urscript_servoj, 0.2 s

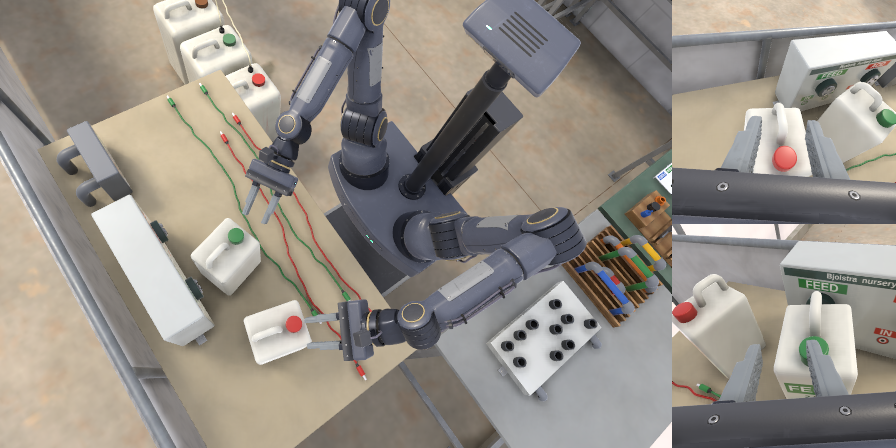R joints -27 -1 -17 127 80 7 78, 475 -113 276, 75 45 -48, 47 -88 -9, 40. L joints -16 2 -17 100 26 36 133, 531 193 351, 68 -47 -57, -46 -87 16, 40. Torso joints 523. Base. Camera 650 204 1238, -31 -19 -93, -80 58 15
servoj([-0.4679, -0.0093, -0.2918, 2.2097, 1.4022, 0.1249, 1.3680]) # right
rq_move(161) # right
servoj([-0.2795, 0.0418, -0.2960, 1.7430, 0.4573, 0.6356, 2.3127]) # left
rq_move(162) # left
set_torso([0.523])
set_base([0.000, 0.000, 0.0000])

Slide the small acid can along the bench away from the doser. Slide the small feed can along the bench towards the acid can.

servoj([-0.4909, 0.0192, -0.2658, 2.1865, 1.4839, 0.0295, 1.3301]) # right
servoj([-0.3216, 0.0566, -0.2820, 1.7507, 0.3255, 0.5699, 2.4623]) # left
set_base([0.000, 0.000, 0.0001])
